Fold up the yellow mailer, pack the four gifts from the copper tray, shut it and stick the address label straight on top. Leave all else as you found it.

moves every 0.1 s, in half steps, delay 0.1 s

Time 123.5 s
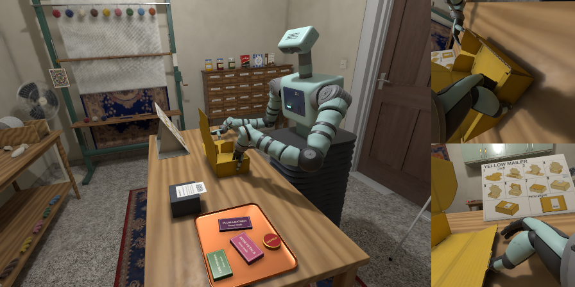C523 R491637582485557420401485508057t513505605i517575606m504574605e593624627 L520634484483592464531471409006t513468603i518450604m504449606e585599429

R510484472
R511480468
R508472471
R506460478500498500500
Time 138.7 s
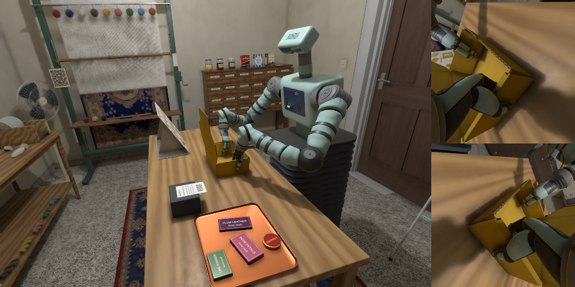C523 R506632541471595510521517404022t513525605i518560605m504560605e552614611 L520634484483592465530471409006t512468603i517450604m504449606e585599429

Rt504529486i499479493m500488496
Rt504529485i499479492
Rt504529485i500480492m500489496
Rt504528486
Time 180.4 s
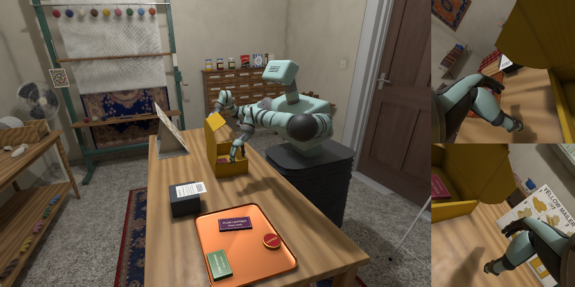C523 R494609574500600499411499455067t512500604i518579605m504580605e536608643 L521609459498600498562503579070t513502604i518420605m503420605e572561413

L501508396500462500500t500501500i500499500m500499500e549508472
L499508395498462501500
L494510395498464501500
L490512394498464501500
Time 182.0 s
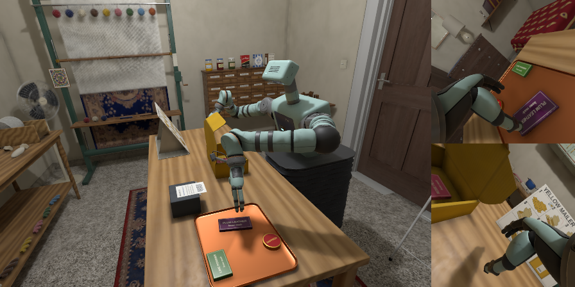C523 R494609574500600499411499455067t512500604i518579605m504580605e536608643 L512615396500600496492504600072t513503604i518418605m503419605e583569405

L491570504
L498572501
L503560501
L503544501
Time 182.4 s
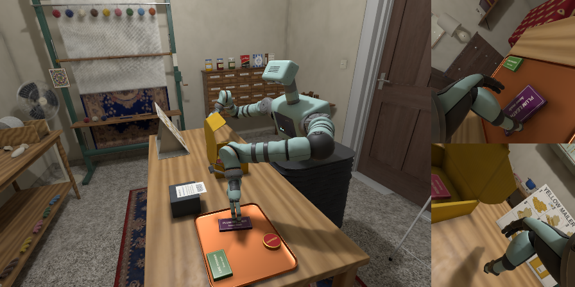C523 R494609574500600499411499455067t512500604i518579605m504580605e536608643 L510629397501600497493504600072t513503604i518418605m503419605e580575405

L503538501
L503532501
L502518499
L500506500
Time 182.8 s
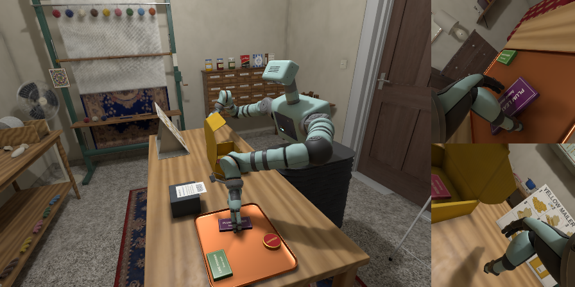C523 R494609574500600499411499455067t512500604i518579605m504580605e536608643 L510638397500600497493504600072t513503604i518418605m503419605e579579405

hold
L503502501t500496500i500503500m500503500
Lt500494500i500505500m500505500
Li500505500
Lt500494500i500505500m500505500
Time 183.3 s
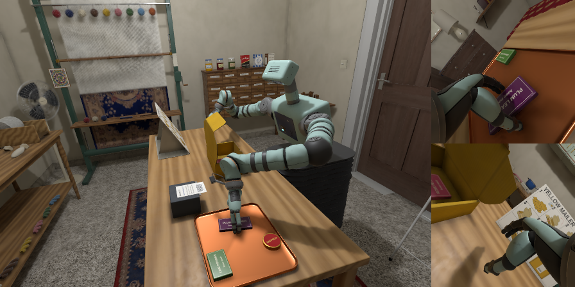C523 R494609574500600499411499455067t512500604i518579605m504580605e536608643 L510638397500600497493503600068t513501604i518421605m503421605e579579405

Lt500494500i500505500m500505500
Lt500494500i500505500m500505500
Lt500494500i500505500m500505500
Lt500494500i500505500m500505500
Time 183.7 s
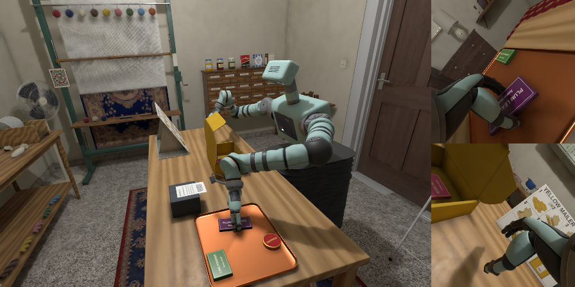C523 R494609574500600499411499455067t512500604i518579605m504580605e536608643 L510638397500600497493503600057t513496604i518427605m504427605e579579405

Lt500494500i500505500m500505500
Lt500496501i500501500m500501500
Lt501490500i500504500m500501499
Lt501485499i500507499m500503499
Lt501484499i500508499m500504499
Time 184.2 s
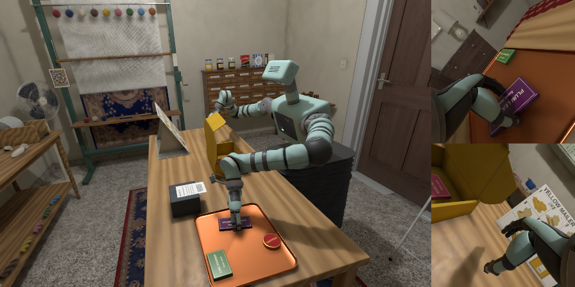C523 R494609574500600499411499455067t512500604i518579605m504580605e536608643 L510638397500600497493503600052t513494604i518430605m504430605e579579405

Lt501484499i500509499m500506499
hold
hold
L504478499
L506452500500502500500
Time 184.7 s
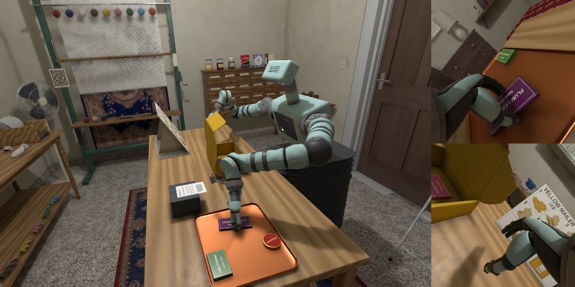C523 R494609574500600499411499455067t512500604i518579605m504580605e536608643 L510638397500600497493503600050t513493604i518431605m504430605e579579405

L512430508500508500500
L518422517500514500500
L524426527500524500500
L530438537500534500500
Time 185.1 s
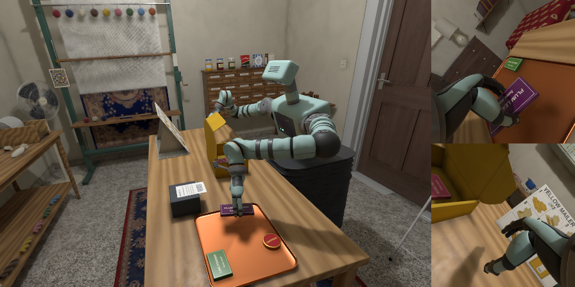C523 R494609574500600499411499455067t512500604i518579605m504580605e536608643 L513622399500600497501503600050t513493605i518431605m504430605e584572404

L531456550500536500500
L530474563500536500500
L526484576499536498500
L524488587501538497500
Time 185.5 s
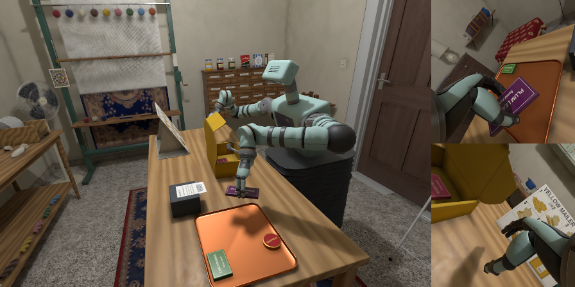C523 R494609574500600499411499455067t512500604i518579605m504580605e536608643 L519613411498600496528504596050t513493605i518431605m504430605e593567402

L521490599502538499500
L519494605502536499500
L515496606502536499500
L509496608502536499500
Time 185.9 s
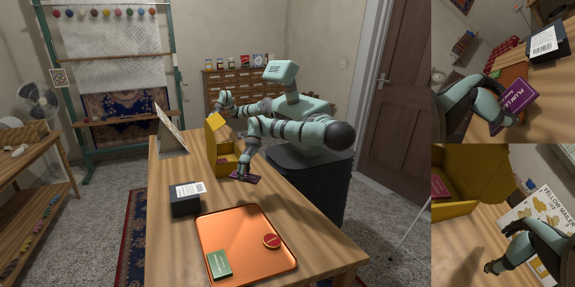C523 R494609574500600499411499455067t512500604i518579605m504580605e536608643 L524611433498600497554504584050t513493605i518431605m504430605e593565403

L503496609502536499500
L497496609502536499500
L490498603502536499500
L485498597502538499500
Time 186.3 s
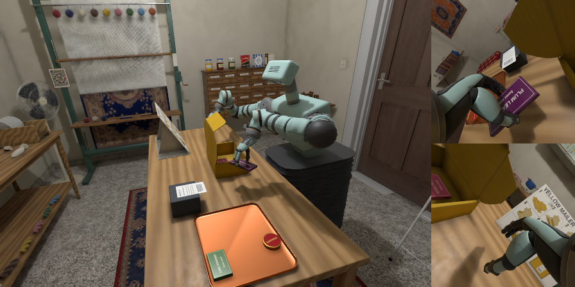C523 R494609574500600499411499455067t512500604i518579605m504580605e536608643 L524610456497600497574504567050t513493605i518431605m504430605e581564407

L484498588502538499500
L484498582500538500500
L483498580500538500500
L482498583503536501500
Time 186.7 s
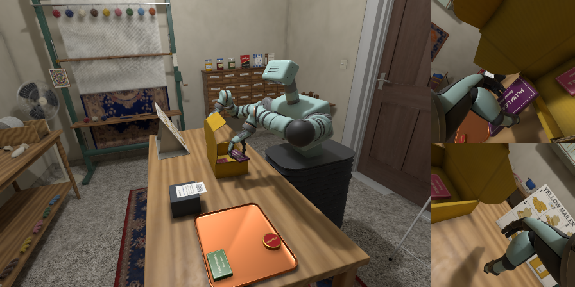C523 R494609574500600499411499455067t512500604i518579605m504580605e536608643 L520609475497600498590503543050t513493605i518431605m504430605e568566414

L480500590503532501500e441520547
L477502598503528501500e435516563
L473508593502516499500e437510569
L468518582
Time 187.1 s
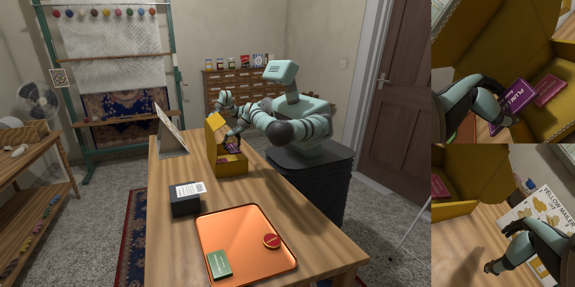C523 R494609574500600499411500455067t512500604i518579605m504580605e536608643 L515609495497600499598503522050t513493605i518431605m504430605e555569425

L464532571
L463548554
L473566528
L483576507
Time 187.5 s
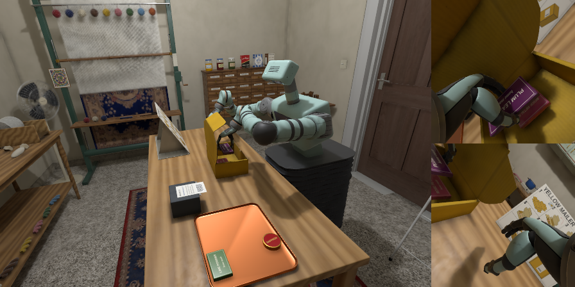C523 R494609574500600499411499455067t512500604i518579605m504580605e536608643 L508617509498600499598502521050t513493605i518431605m504430605e545574440

L492568497t500485499m500505500e499558498
L499552496501500502500
L502540499
L503534501
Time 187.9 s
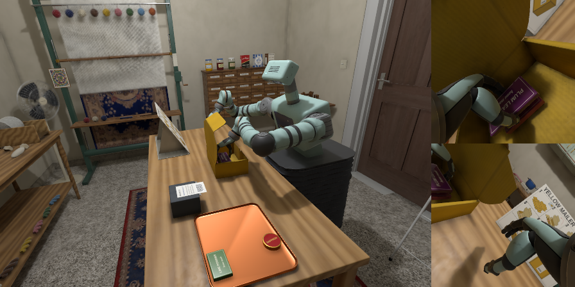C523 R494609574500600499411499455067t512500604i518579605m504580605e536608643 L506630509497600499598503521050t512493605i518431605m504430606e544586441

L502522499
hold
hold
hold
hold
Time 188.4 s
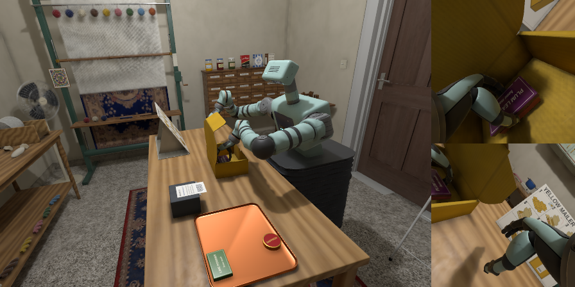C523 R494609574500600499411499455067t512500604i518579605m504580605e536608643 L506634509497600499598503521050t512493605i518431605m504430606e544589441

hold
L504500499
hold
L504500499
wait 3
L502504499
L502508499
L502512499
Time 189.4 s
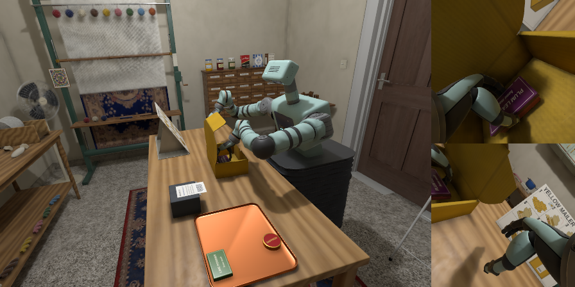C523 R494609574500600499411499455067t512500604i518579605m504580605e536608643 L506634509497600499598503521050t512493605i518431605m504430606e544589441

L502512499
L504512499
L504500499
hold
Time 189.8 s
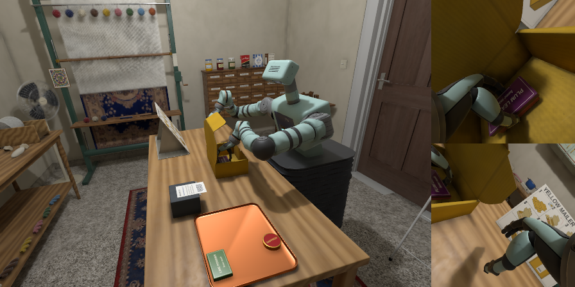C523 R494609574500600499411499455067t512500604i518579605m504580605e536608643 L506635509497600499598503521050t512493605i518431605m504430606e544590441

hold
hold
hold
hold
L501502497t501493500i499505500m500503500
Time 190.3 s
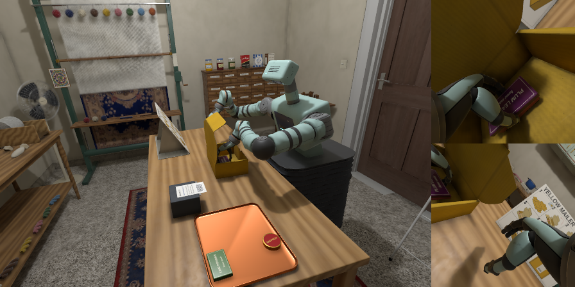C523 R494609574500600499411499455067t512500604i518579605m504580605e536608643 L506635509497600499598503521050t512493605i518431605m504430606e544590441

Lt501500500i500501500m500501500
Lt500501500i500499500m500499500
Lt500501500i500498500m500498500
Lt500501500i500498500m500497500
Lt500502500i500497500m500497500
Lt500506500i500494500m500494500
Lt500505500i500494500
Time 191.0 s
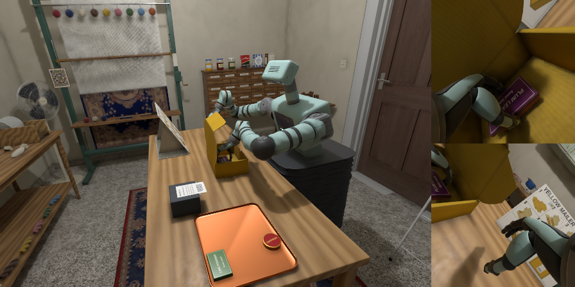C523 R494609574500600499411499455067t512500604i518579605m504580605e536608643 L506635509497600499598503521056t513496605i518428605m503427606e544590440

Lt500503500
hold
L504484500
L506456500
